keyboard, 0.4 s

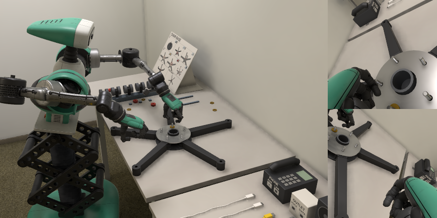R -136 771 1220, 0 100 0, 93 0 37, 17, tips 16 24 106, 17 69 108, 6 44 75, -10 40 67, -19 34 62. L 18 884 1562, 1 100 -1, -78 1 62, 21, tips 17 -22 106, 17 -72 108, 7 -43 74, -10 -41 65, -21 -39 59. Base. Camera 954, -1 46 89, 100 3 0

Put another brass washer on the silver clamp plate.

R> x1 L> a1 r24 ring 0 1 1
